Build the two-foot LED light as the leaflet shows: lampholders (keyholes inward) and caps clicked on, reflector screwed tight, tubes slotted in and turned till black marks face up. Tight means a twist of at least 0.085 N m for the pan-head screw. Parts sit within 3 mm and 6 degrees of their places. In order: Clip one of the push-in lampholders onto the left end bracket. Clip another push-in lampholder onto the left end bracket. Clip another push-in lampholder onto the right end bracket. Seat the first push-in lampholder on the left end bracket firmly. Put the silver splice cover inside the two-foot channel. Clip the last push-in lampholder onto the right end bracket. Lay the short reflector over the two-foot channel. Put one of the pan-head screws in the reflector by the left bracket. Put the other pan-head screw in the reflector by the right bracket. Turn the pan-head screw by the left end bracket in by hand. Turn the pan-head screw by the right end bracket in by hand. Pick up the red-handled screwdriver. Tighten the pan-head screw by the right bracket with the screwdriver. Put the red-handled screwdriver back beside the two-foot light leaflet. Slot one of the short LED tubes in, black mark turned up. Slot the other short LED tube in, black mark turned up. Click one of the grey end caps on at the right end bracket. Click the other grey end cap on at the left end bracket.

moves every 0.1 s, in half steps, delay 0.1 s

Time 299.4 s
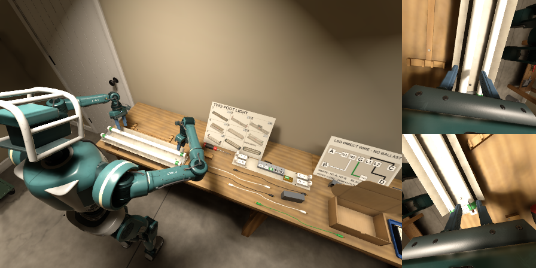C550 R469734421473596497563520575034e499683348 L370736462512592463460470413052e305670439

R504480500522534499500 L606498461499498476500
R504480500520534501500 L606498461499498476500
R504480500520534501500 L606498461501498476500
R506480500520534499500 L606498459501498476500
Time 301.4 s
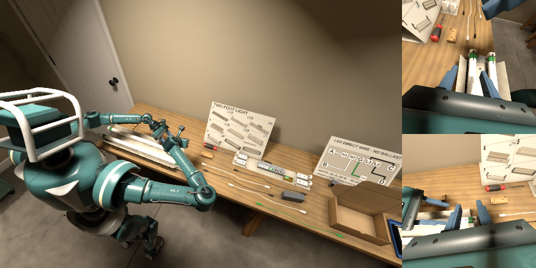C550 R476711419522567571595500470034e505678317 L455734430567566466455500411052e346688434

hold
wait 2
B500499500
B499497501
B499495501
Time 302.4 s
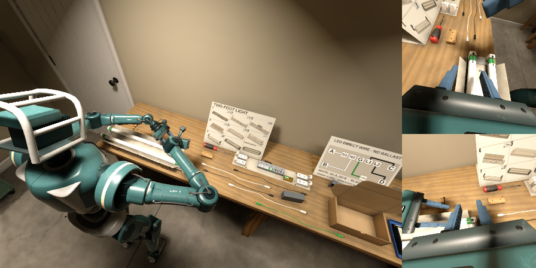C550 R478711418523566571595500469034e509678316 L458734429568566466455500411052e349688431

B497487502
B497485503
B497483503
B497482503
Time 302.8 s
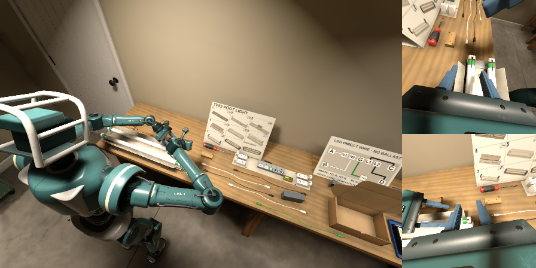C550 R483711415522566571595500470034e514678314 L462734426568566467456500410052e353688428

B497481503
B496479504
B496477504
B495476504
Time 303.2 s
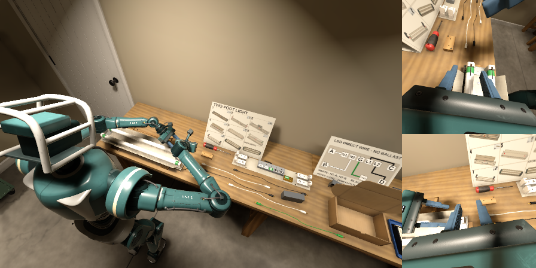C550 R489711412521566572596500471034e522678310 L468734422568566468457500410052e360688423

B495475504
B495474505
B495473505
B495471505
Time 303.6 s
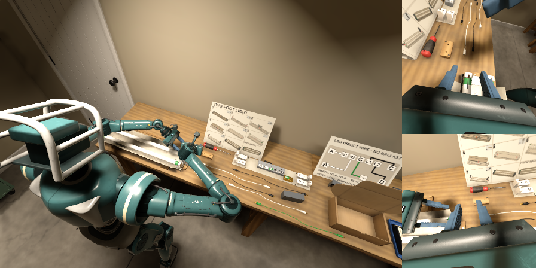C550 R497711408521566572596500472034e532678306 L476734418569566469458500409052e368688416

B494470505
B494468506
B494467506
B494467506
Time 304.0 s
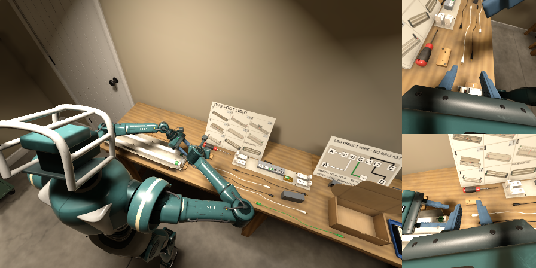C550 R507711402519566572597500474034e544678302 L486734412569566470460500409052e378688409

B494466506
B493465506
B493464506
B493463506
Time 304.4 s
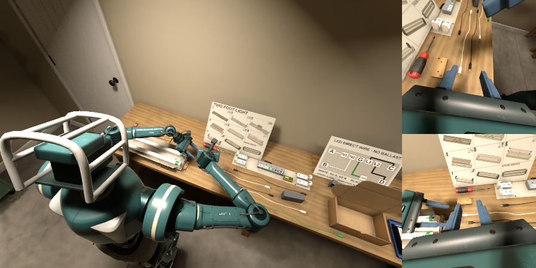C550 R519711397518566573597500476034e557678297 L498734406570566471461500408052e390688401

B493461507
B493461507
B493460507
B493460507
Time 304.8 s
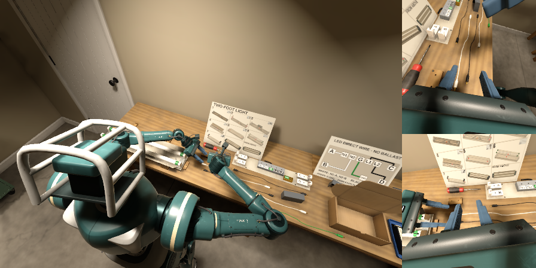C550 R532711391517566573597500478034e572678292 L510734400570566472463500407052e403688393

B492460507
B492459507
B492459507
B493459507
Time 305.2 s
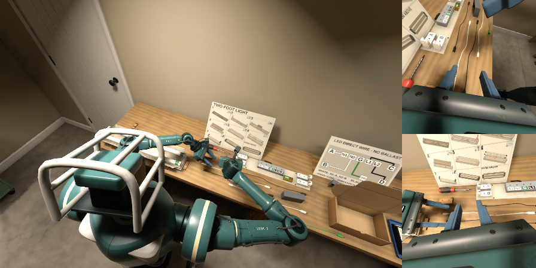C550 R545711385515566573598500480034e588678286 L524734393571566474465500406052e416688384

B492458508
B492458508
B492458507
B492458507
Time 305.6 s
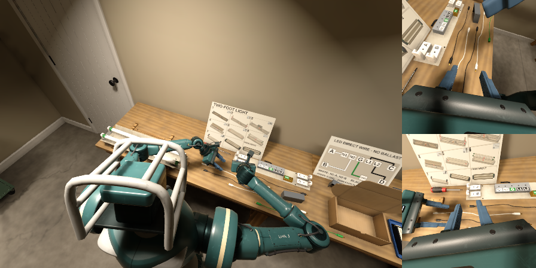C550 R559711379513566574598500482034e604678282 L538734387571566475467500406052e431688375

B492458507
B493458508
B493458508
B492458507
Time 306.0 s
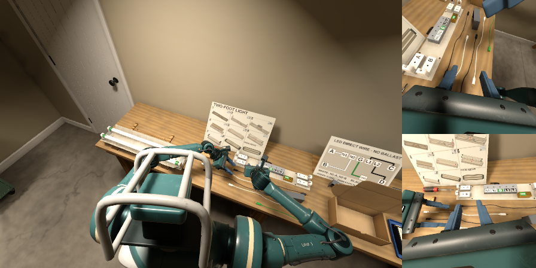C550 R574711374512566574599500484034e621678277 L552734381572566477469500405052e445688367

B492459507
B492459507
B493459507
B493460507
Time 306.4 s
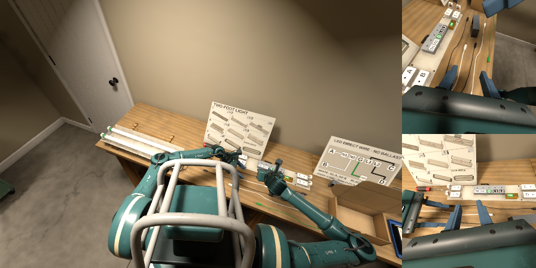C550 R588711368510566574599500486034e637678273 L566734376572566479471500404052e459688359

B493460507
B492462507
B493462507
B493463506
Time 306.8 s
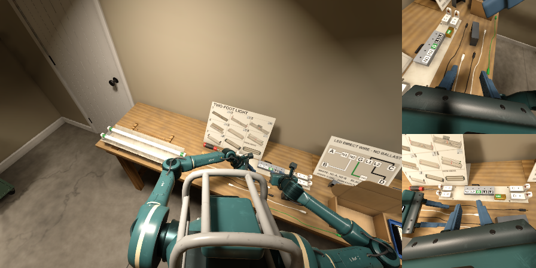C550 R602711364509566574599500488034e652678270 L580734371573566480473500404052e473688352

B493464506
B493465506
B494465506
B494466506
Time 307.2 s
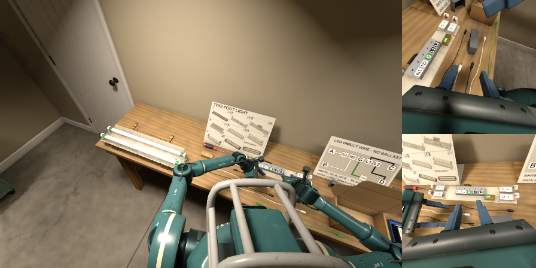C550 R614711360507566574600500490034e666678266 L592734366573566481475500403052e486688346

B494467506
B494469506
B494470505
B494471505
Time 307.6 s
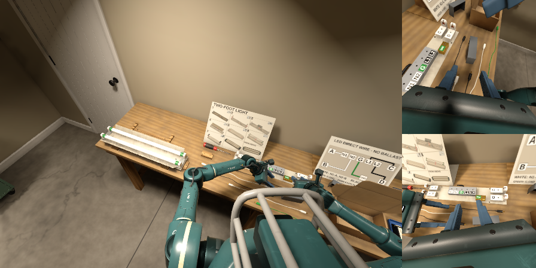C550 R626711357506566575600500492034e679678264 L603734362573566483477500403052e497688340

B495472505
B495473505
B495474504
B496476504
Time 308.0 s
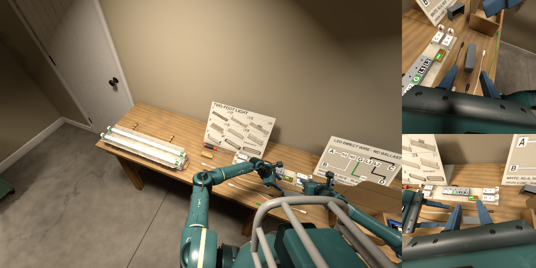C550 R636711354505566575600500493034e690678262 L613734359574566484478500402052e507688335

B496478504
B496480504
B496481503
B497482503
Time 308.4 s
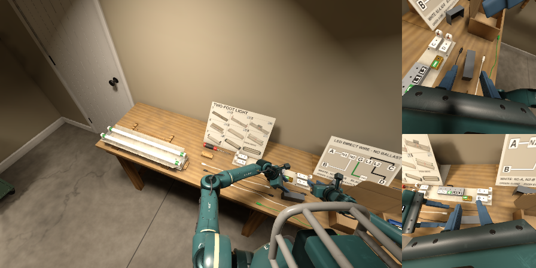C550 R643711352504566575600500494034e698678261 L621734357574566485479500402052e515688332

B497483503
B497485503
B497487502
B498488502
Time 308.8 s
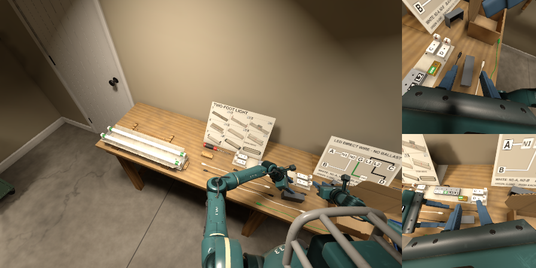C550 R649711350503566575600500495034e705678260 L626734355574566485480500402052e520688330

B498490502
B499492502
B499493501
B499495501
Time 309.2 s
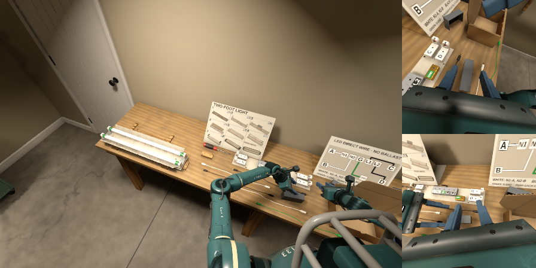C550 R652711350503566575600500496034e708678259 L630734355574566486481500402052e524688328

B499497500
hold
hold
R500502500 L506518496
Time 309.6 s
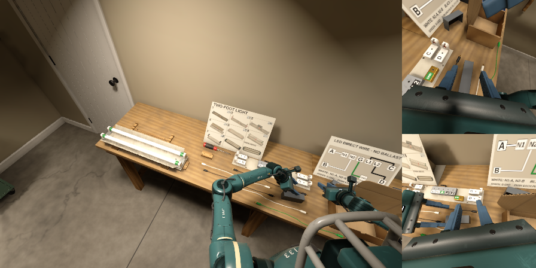C550 R653711349503566575600500496034e709678259 L631734354574566486481500402052e524688328

L510536494
L512542493
L510534494
L506520496
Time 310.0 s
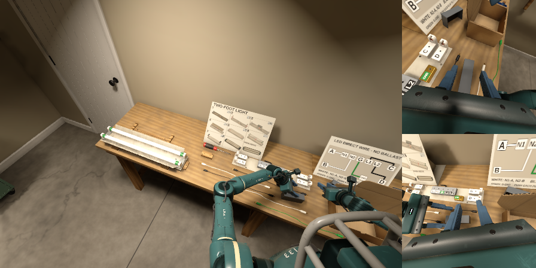C550 R653711349503566575600500496034e709678259 L633740353574566485480500402052e527692326

hold
hold
hold
L508520498
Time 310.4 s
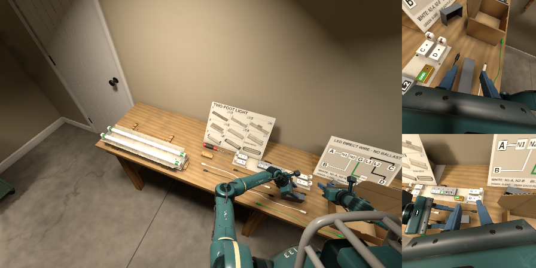C550 R653711349503566575600500496034e709678259 L633742353574566485481500402052e528692326

L514540497
L518550493498502500500
L516548497
L512542497
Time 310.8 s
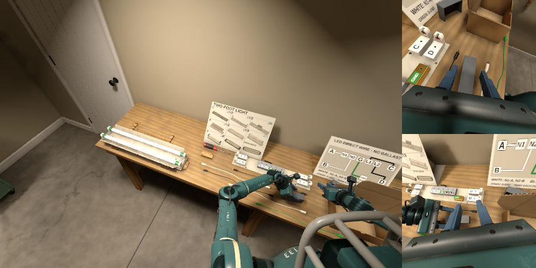C550 R653711349503566575600500496034e709678259 L636751352574566484480499402052e534697323

L506532500
L502518502
hold
hold
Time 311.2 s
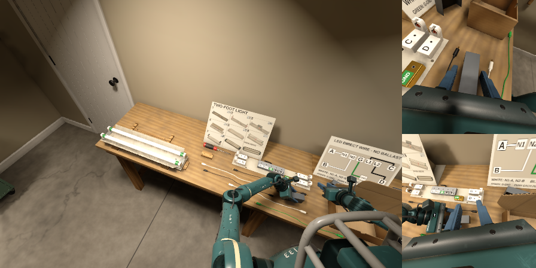C550 R653711349503566575600500496034e709678259 L637756352574566484480499402052e536699321

L498500500500500498460
L498500500500500498460
L500500500500500500460
L502498500500500500460
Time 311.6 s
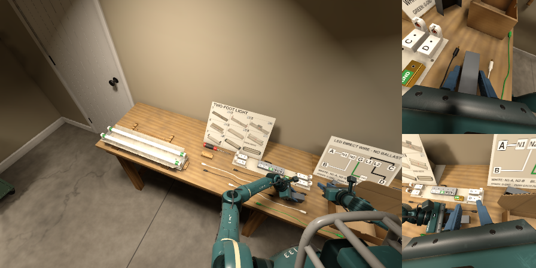C550 R653711349503566575600500496034e709678259 L637756352574565484480500402033e536700321

L500500500500500500466
hold
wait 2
R500500500498500500500 L496472502500498500500
L484446505500496500500
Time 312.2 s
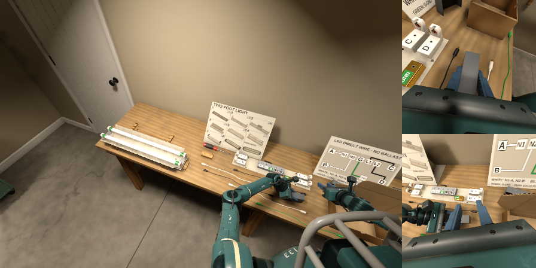C550 R653711349503566575600500496034e709678259 L637756352574565484480499402033e535699322

R500500500 L453442516500488500500
L421456525500478500500
L399470532500472500500
L392484535498470500500
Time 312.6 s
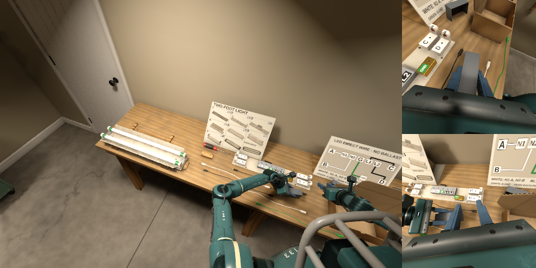C550 R654711349503567574600500496034e709678259 L625744356575565494492500400033e515692326

L390490537498470500500
L390492537500470502500
L392490535500470502500
L390492535500470500500
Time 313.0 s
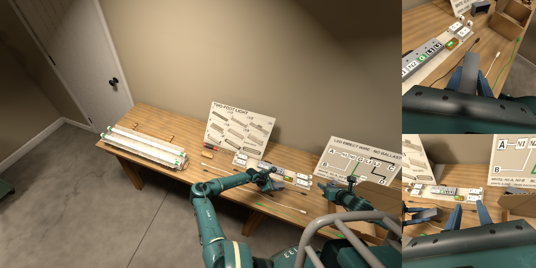C550 R653711349503567574600500496034e709678259 L602742364575565511514500401033e494687324

L390490537500470500500e419472470
L388492537500470500500e423470467
L390492535500470500500
L390492535500470500500
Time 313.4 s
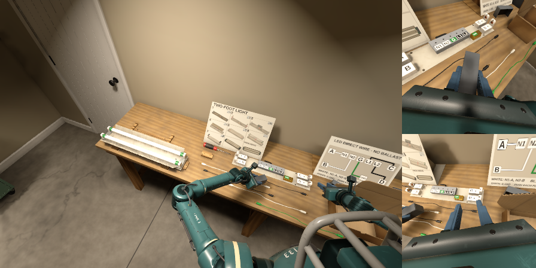C550 R654711349503567574600500496034e709678259 L578740371571565527536500407033e477681316

L388490537500470502500
L390490537500470500500
L388490537500468500500
L388492535500470500500
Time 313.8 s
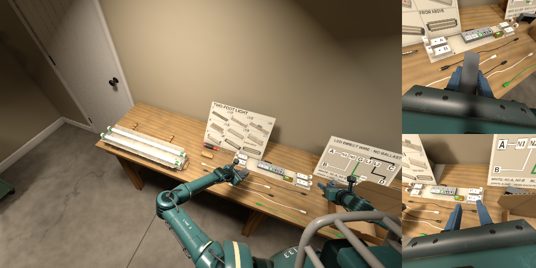C550 R654711349503567574600500496034e709678259 L554738379563565542556500417033e466678307

L386490537500470500500e462482460
L388492535500470500500e468480465
L388490535500468502500e473482469
L386490535500468502500
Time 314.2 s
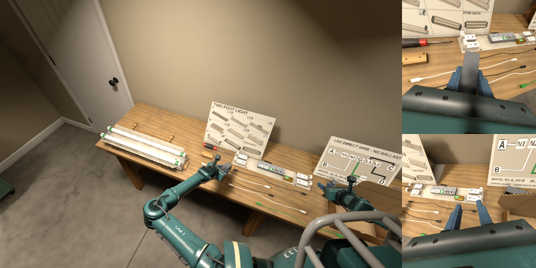C550 R653711349503567574600500496034e709678259 L530736386552565555573500432033e458674299

L386490535500470500500
L388492535500470500500
L390490535500470500500
L395492531500472500500
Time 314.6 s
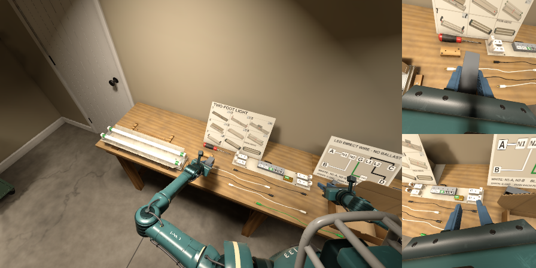C550 R653711349503567574600500496034e709678259 L506733394538565566586500450033e454673294

L417494524500478500500
L441496515500484502500
L472496509
L490498504500496500500
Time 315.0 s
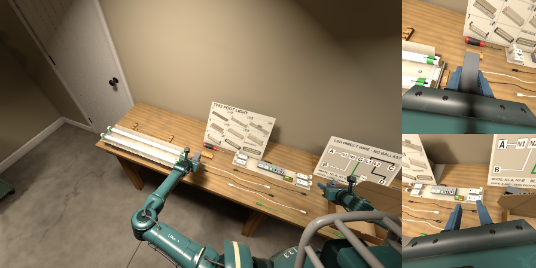C550 R653711349503567574600500496034e709678259 L490732398528565570593500463033e453672292

hold
L502500500
L498500502
L483500511
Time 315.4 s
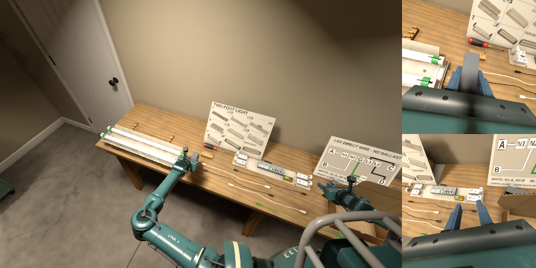C550 R653711349503567574600500496034e709678259 L490732398527565571593500464033e453672292

L463500522
L447500532
L436500537
L436500539502502500500
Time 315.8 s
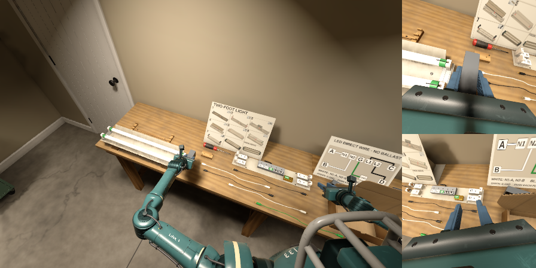C550 R653711349503567574600500496034e709678259 L481732403528565570593500464033e455675295

L444504534
L463516520
L484524509
L496528504
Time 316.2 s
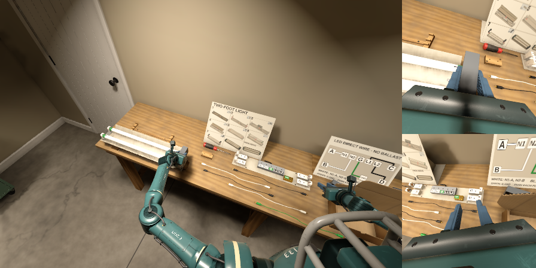C550 R653711349503567574600500496034e709678259 L471734409528565570593500463033e459679298

L500530500
L500528500
L500524500
L500514500
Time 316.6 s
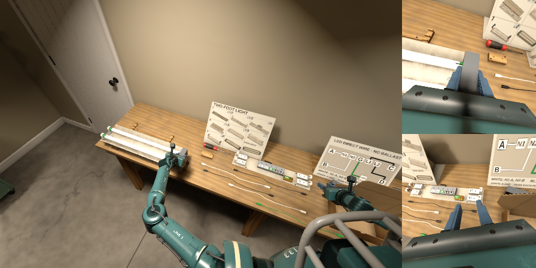C550 R653711349503567574600500496034e709678259 L471740409528565571593500463033e460682300

hold
L500500500
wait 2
L500504500
L500508500
